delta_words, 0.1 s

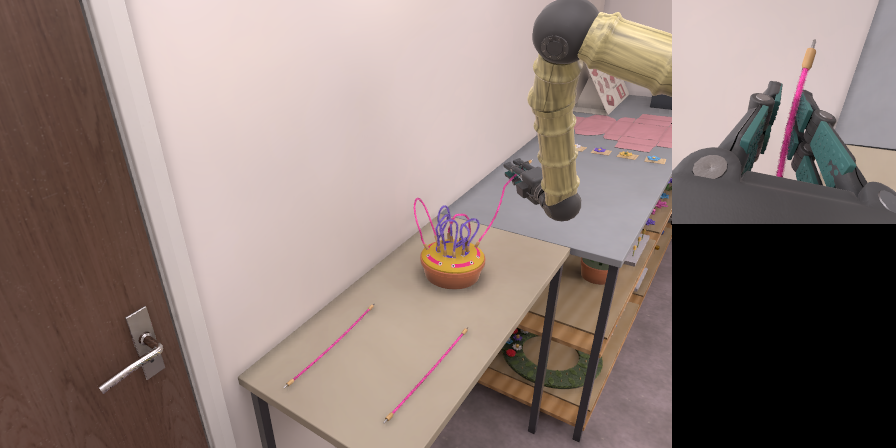R 472 605 1378, -21 -2 98, 22 97 7, 17. Base. Camera 847, -4 48 88, 100 8 0

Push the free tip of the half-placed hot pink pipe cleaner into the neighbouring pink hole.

R right 12 up 3 away 8 tipaway 0 B500500500
